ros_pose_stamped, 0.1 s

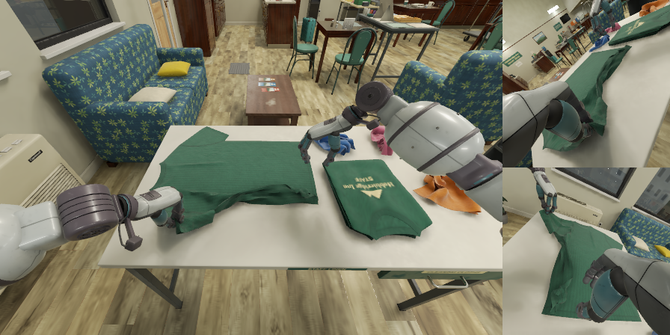R 725 -235 951, -15 -1 -99, 35 93 -6, 45, tips 22 25 154, 30 91 155, 6 91 154. L 517 229 897, 8 -1 -100, -87 49 -7, 0, tips 21 -47 154, 30 -65 156, 6 -62 154. Base. Head 0 45. Camera 202 0 1435, 71 0 -71, 0 -100 0
right_pose: {position: {x: 0.7247, y: -0.2354, z: 0.9514}, orientation: {x: -0.180, y: -0.981, z: 0.018, w: 0.073}}
right_gripper: {position: 0.0451}
right_thumb: {thumb_x: 0.0215, thumb_y: 0.0253, thumb_z: 0.1535}
right_index: {index_x: 0.0299, index_y: 0.0905, index_z: 0.1545}
right_middle: {middle_x: 0.0060, middle_y: 0.0910, middle_z: 0.1543}
left_pose: {position: {x: 0.5165, y: 0.2289, z: 0.8968}, orientation: {x: -0.504, y: 0.863, z: -0.025, w: 0.031}}
left_gripper: {position: 0.0000}
left_thumb: {thumb_x: 0.0208, thumb_y: -0.0468, thumb_z: 0.1543}
left_index: {index_x: 0.0303, index_y: -0.0647, index_z: 0.1556}
left_middle: {middle_x: 0.0064, middle_y: -0.0620, middle_z: 0.1542}
base: {forward: 0.0000, left: 0.0000, turn_left: 0.000}
head: {pan: -0.001, tilt: 0.786}

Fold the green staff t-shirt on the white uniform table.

right_pose: {position: {x: 0.7249, y: -0.2354, z: 0.9513}, orientation: {x: -0.180, y: -0.981, z: 0.018, w: 0.073}}
right_gripper: {position: 0.0454}
right_thumb: {thumb_x: 0.0217, thumb_y: 0.0249, thumb_z: 0.1533}
right_index: {index_x: 0.0298, index_y: 0.0911, index_z: 0.1545}
right_middle: {middle_x: 0.0059, middle_y: 0.0906, middle_z: 0.1537}
left_pose: {position: {x: 0.5060, y: 0.2310, z: 0.8847}, orientation: {x: -0.493, y: 0.870, z: -0.015, w: 0.022}}
left_gripper: {position: 0.0004}
left_thumb: {thumb_x: 0.0229, thumb_y: -0.0630, thumb_z: 0.1494}
left_index: {index_x: 0.0293, index_y: -0.0528, index_z: 0.1515}
left_middle: {middle_x: 0.0061, middle_y: -0.0591, middle_z: 0.1528}
